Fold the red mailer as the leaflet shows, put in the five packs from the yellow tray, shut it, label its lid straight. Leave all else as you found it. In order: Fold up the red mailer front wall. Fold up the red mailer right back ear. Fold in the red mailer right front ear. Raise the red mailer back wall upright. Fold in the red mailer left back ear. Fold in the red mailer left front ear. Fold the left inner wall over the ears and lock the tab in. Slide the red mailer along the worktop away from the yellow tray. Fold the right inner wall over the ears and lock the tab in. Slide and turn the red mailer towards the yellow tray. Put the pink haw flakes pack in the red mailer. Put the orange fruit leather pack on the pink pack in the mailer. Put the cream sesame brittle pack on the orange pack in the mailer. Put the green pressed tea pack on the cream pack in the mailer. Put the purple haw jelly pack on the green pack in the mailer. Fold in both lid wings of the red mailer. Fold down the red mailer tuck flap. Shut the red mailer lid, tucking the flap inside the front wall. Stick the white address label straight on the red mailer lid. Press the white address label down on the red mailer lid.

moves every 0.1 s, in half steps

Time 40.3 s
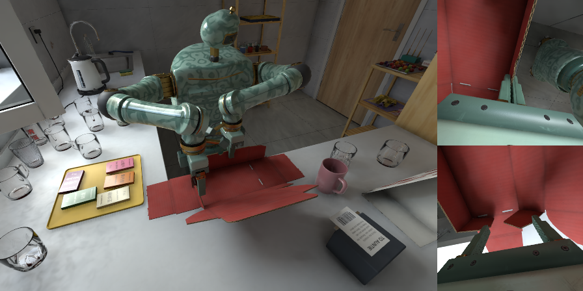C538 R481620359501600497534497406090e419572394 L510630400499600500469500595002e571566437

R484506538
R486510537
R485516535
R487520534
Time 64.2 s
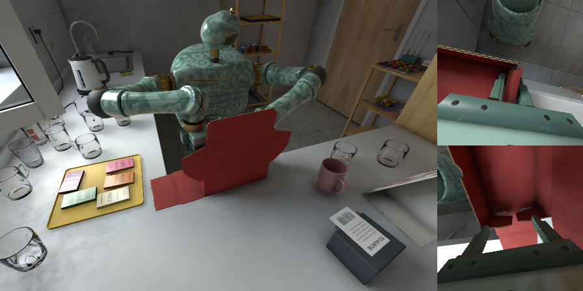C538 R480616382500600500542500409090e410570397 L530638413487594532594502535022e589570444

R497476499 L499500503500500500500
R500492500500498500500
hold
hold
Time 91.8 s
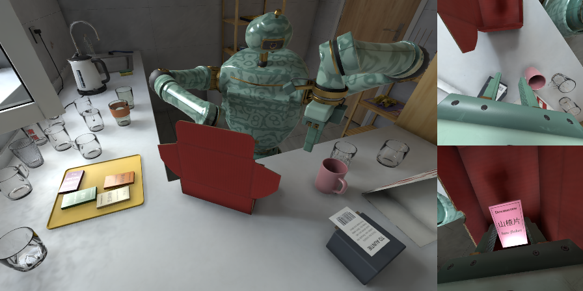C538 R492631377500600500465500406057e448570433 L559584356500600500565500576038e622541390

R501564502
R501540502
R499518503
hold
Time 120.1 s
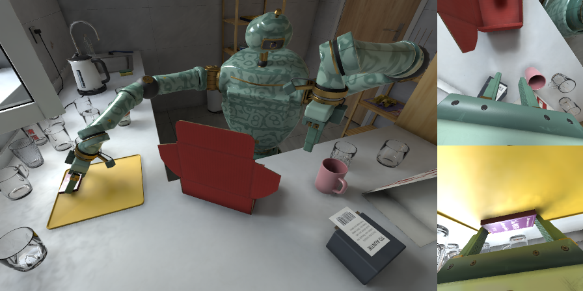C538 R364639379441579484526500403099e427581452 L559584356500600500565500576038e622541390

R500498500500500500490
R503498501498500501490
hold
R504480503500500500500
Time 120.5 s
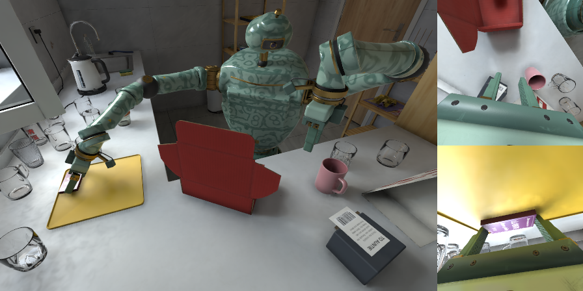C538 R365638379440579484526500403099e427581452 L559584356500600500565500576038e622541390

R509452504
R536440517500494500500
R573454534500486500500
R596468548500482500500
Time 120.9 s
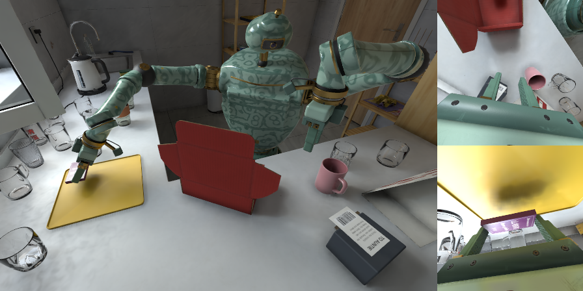C538 R375629383441578480532500405099e423572461 L559583356500600500565500576038e622541390

R612472553502478499500
R621472556502478499500
R627472559502476499500
R629472558502476499500e485496565
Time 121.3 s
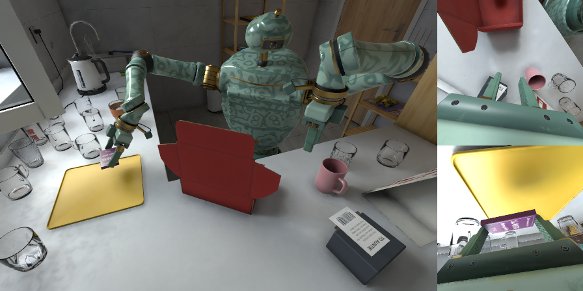C538 R401623394445578470548500412099e418564478 L559583356500600500565500576038e622541390

R629472558501476497500
R628472552502476499500
R632472538502474499500
R638478517502472499500
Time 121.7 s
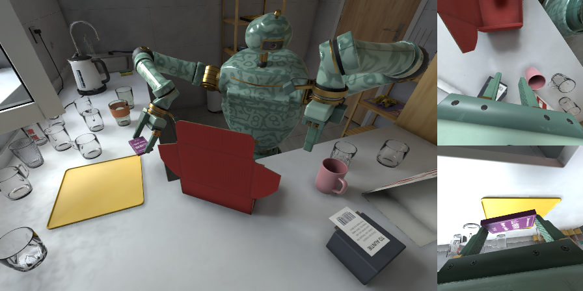C538 R428617403452578460563500423099e418562486 L559583356500600500565500576038e622542390

R635486482502470499500
R636492454502468499500
R636494441502468499500
R636494441501468497500
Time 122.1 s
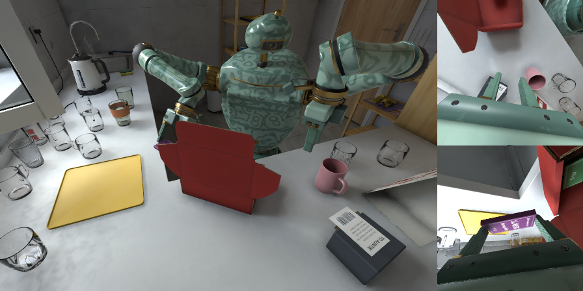C538 R457615394461579452579501438099e425555470 L559584356500600500565500576038e622542390

R636494441499466498500e562476408
R636494441499466498500e569476413
R634498442499468498500e570492415
R621514446499470498500e563508423
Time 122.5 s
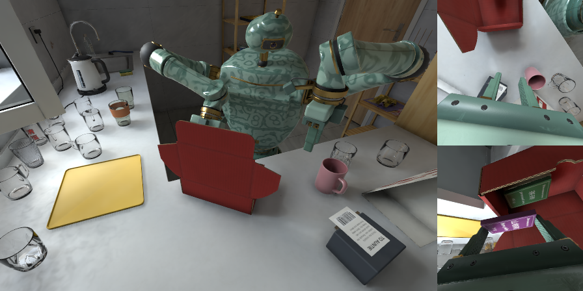C538 R484614381473579444591501458099e439551451 L559584356500600500565500576038e622541390

R581546465499480498500
R543570484499488498500
R515562494
R506542499
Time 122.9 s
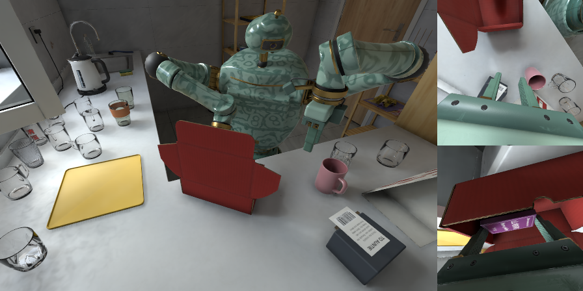C538 R492627377478579442594500465099e445557441 L559583356500600500565500576038e622541390

R503516501
hold
hold
R501500502500500500514 L501498502500500500492
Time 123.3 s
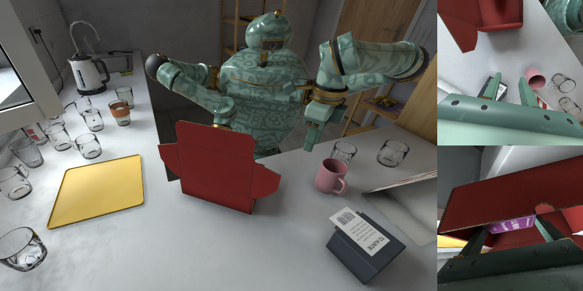C538 R492628377478579442594500465102e445558440 L559583356500600500565500576037e622541390

R503500501500500500507
R503492501502502499500
R499450503503510494500
R495410507506522486500
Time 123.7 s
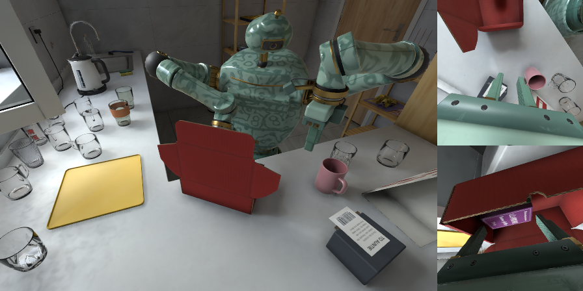C538 R492621378478580445592498460106e445556441 L559583356500600500565500576030e622541390

R491410516512540475500
R486434521518554465500
R484448520520560462500
R482450521520562462500 L500500500
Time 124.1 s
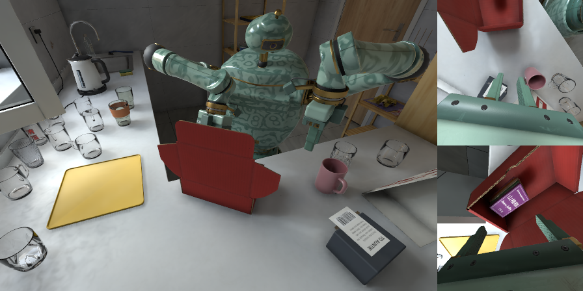C538 R489607382482591464567484428106e444551446 L559583356500600500565500576030e622541390

R478448523520564465500
R473446521518564470500
R464444517517568473500
R457442514517570477500 L495498498500498500500
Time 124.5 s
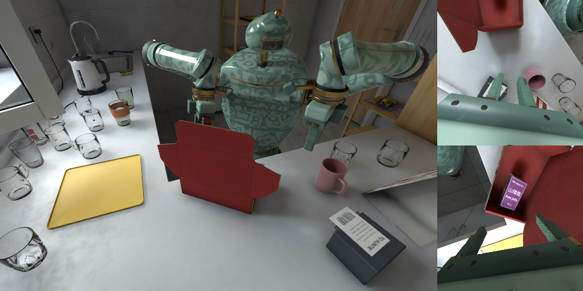C538 R483596386491598483521485403106e442549449 L559583356500600500565500576030e622541390

R450438513517572482500 L463498481500488500500
R444440505517568484500 L427500462500478500500
R436448478516560487500 L408500452500472500500
R430458447514552488500 L406500451500470500500
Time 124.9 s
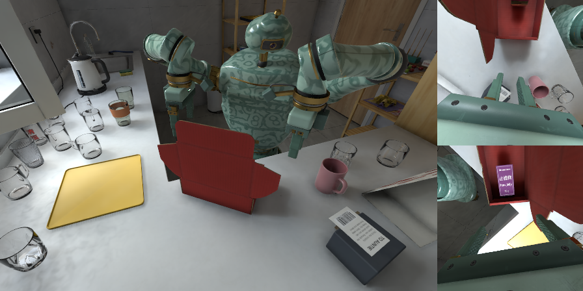C538 R470584383499600498473498404106e444545451 L544583348501600501552499586030e607542387

R441478425508530494500 L417500456498472501500
R451494413 L425500458498474501500
R465502426 L442500468498480501500
R482502462 L468500483
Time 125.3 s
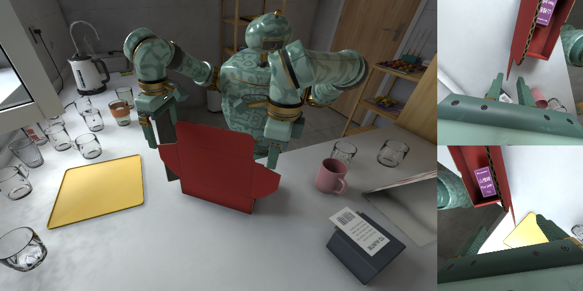C538 R460583368501600501464501407106e457547438 L530584340500600501537499593030e584546387

hold
R500498500
hold
hold
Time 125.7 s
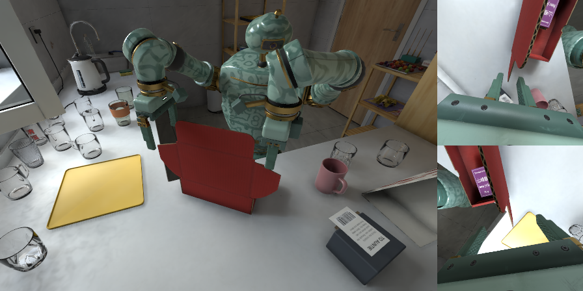C538 R460583368500600500465500406106e459548437 L530584340500600501537499593030e583546387

hold
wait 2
R501500502 L501496502
hold
hold
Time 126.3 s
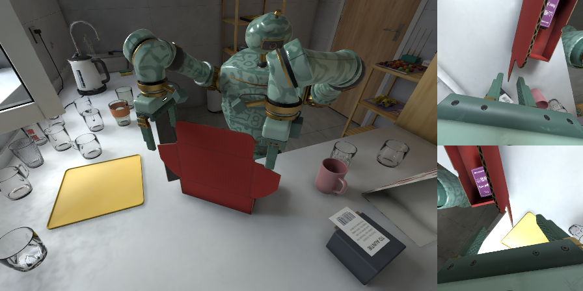C538 R460583368500600500465500406106e459548437 L530583340500600500537500593030e583546387

hold
R501522502500500500460 L504522503500498500497
R499546503502500499460 L505546504500498500497
R498558501502500499460 L504558503
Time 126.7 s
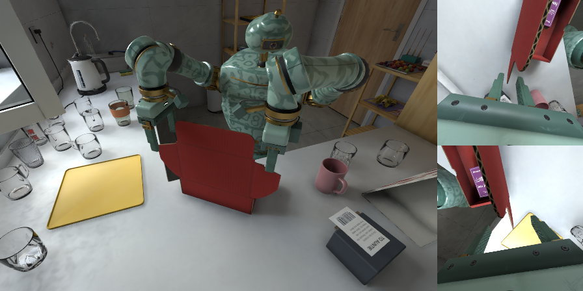C538 R460588368500600501465501406070e456550438 L530588341500600500536499593027e586547385

R498552501500502500460 L503550501502500499500
R502530504500500500468 L504530503
hold
R501498502500500500500
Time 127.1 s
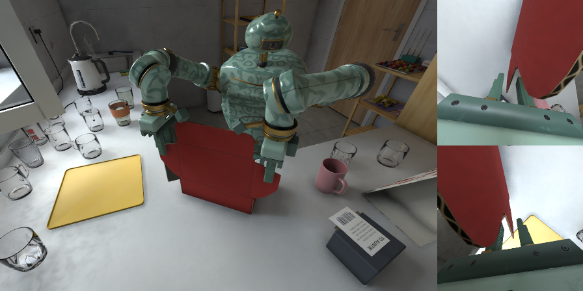C538 R460595368500600501465501406028e452553438 L531595341501600501536498593027e588550383

hold
hold
hold
L500500500
hold
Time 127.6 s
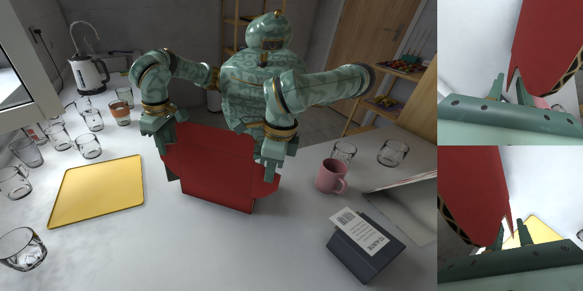C538 R460595368500600501464501407028e452553438 L531595341501600501536498593027e588550383

hold
hold
R501498502500500500472 L501498502500500500473
hold
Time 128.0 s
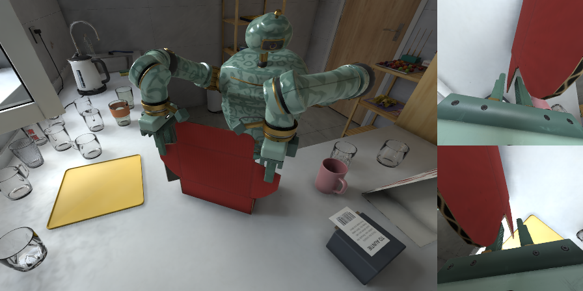C538 R460595368500600501464501407023e452553438 L531596341501600501536498593006e588550383

hold
hold
R502500504500504500500 L502500504500496500500
R506500511498524501500 L504498512498474501500
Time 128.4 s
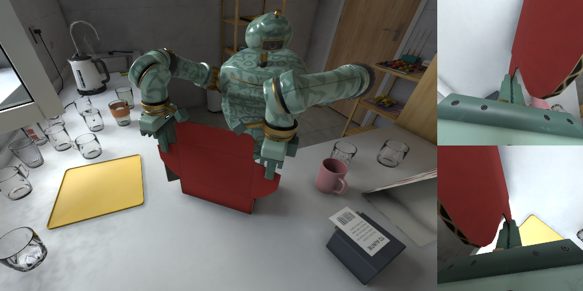C538 R460595368500600501463501407002e452553438 L531596341501600501535499594002e589550383

R509500518498548501500 L506498520498450501500
R514500522498560501500 L504500525498440501500
R516500521498562501500 L503500526498438501500
R519500522496562500500 L501500527496438502500
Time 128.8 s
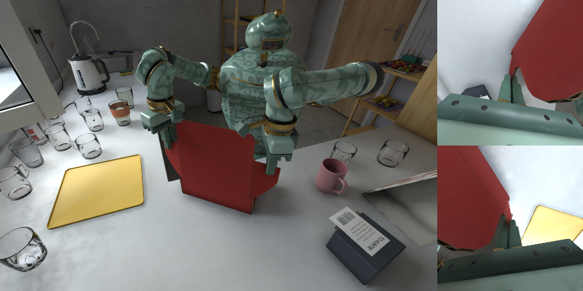C538 R462595372500600499430499429002e447552442 L531596345500600499496501600002e594549383

R520502521494562501500 L498500526495438503500
R522502520494562501500e476510515 L497502529496436505500
R524502519491562500500 L495502530494436506500
R525504516488562499500 L495504528493438508500
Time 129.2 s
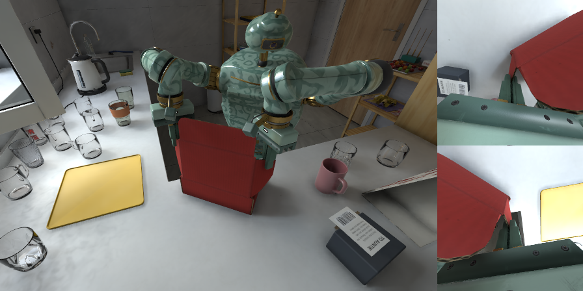C538 R467596376498600494406496467002e442554445 L531596351498600494452505588002e599548383

R525506516488562499500 L492504527491438509500
R525506514486562499500 L492506527491438512500
R525508514485562497500 L489506526490438515500
R525508512482562496500 L488508525491438516500
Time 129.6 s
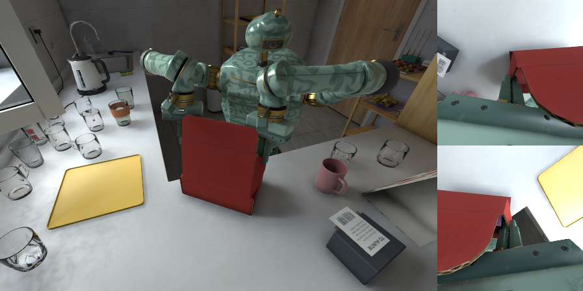C538 R472597378494599484401496511002e439556447 L529598357494599485419504558002e602548382

R525510512479558495500 L490510524487440518500
R518516517473538501500 L500514525480462518500
R511520526470516507500 L508518528472484515500
R508524528467504511500 L512522527466496513500
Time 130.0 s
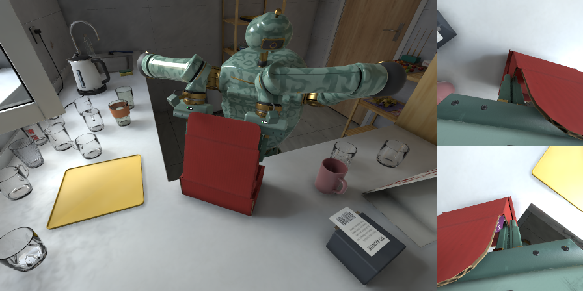C538 R476600381487593467408501538002e434559451 L527601362487593467406499534002e607549382

R505526527467502511500 L512524523468498513500
R506524524472502511500 L510524519473500512500
R503518519479500507500 L509518516481500510500e513500502
R501512511488500504500 L506510511489498506500e502496504
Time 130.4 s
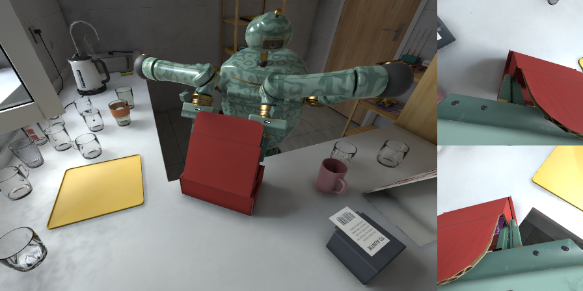C538 R478605386480583447407502538002e429562455 L529606366479583448406498534002e611550382

hold
hold
hold
R498512510493500504509 L507510505492500502509
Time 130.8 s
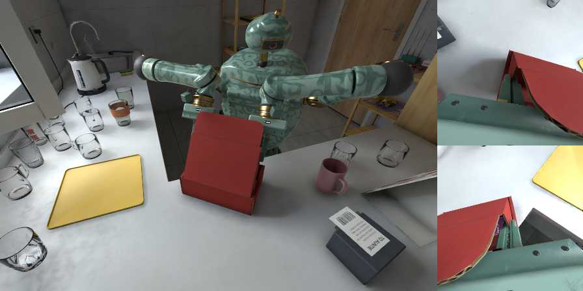C538 R478605386480582446407502537002e429563455 L529606366479582446406498534002e611549383

R501522515485500506500 L508522511484502504500
R502528517489500506500 L508526514488502504500
R503530514496500502509 L507526512496500502509
R502532512 L506528511
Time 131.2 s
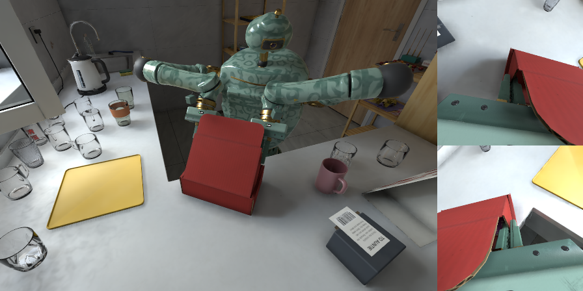C538 R479610389477576439407501537004e428565456 L531611369477576440406499535004e611550382

R501530511 L503528510
R499522507 L503520505
hold
R497504499
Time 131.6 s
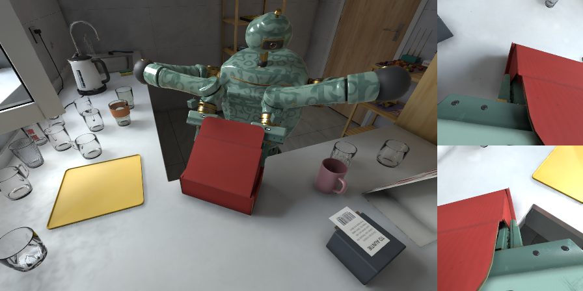C538 R480614390477576439407501537004e428567455 L531615370477576440406499535004e610552381

hold
R497502499502500499515 L502500499502500499515
R496502500503498501500
R495500503 L504498500501502497500
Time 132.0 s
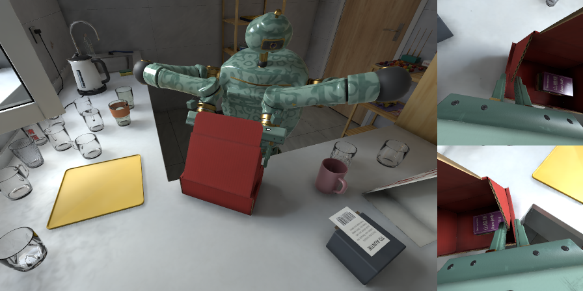C538 R479614390477577440407501536019e427567455 L531615370477577440406499535019e610552381

R500484513501498502500 L508484511
R506468524 L512468523
R510462531 L512460530
R510462531 L512462530
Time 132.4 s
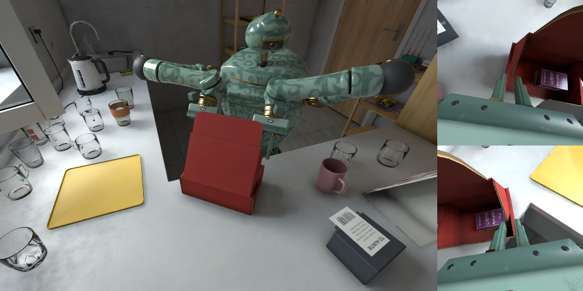C538 R480608395477577440406500535019e427564458 L534609375477577440407500536019e612549383

R511462528 L512464530
R512464527 L511466528500500500500
R508478519 L507476517
hold
